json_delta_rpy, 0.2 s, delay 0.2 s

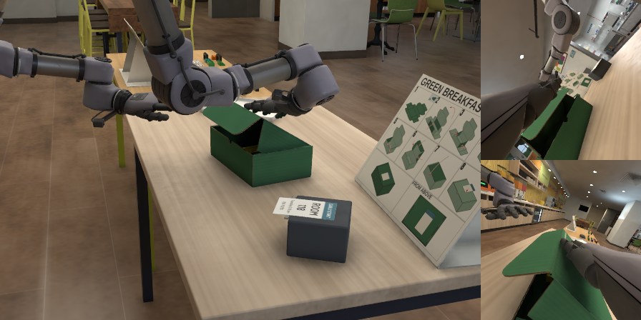R 438 -46 907, -26 29 -92, 26 94 22, 30, tips 54 104 75, 31 145 95, 5 153 102, -20 145 98, -44 120 88. L 275 112 902, 60 -39 -70, -29 72 -64, 29, tips 56 -104 74, 30 -143 97, 5 -153 102, -20 -144 97, -44 -122 85. Base. Camera -322 -1139 1345, 50 79 -35, 84 -53 1

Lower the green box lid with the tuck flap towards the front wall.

{"right": {"position": {"x": 0.4, "y": 0.3, "z": 0.1}, "rotation": {"roll": 0.4, "pitch": 0.2, "yaw": 0.0}, "grip": 0.28}, "left": {"grip": 0.30}}
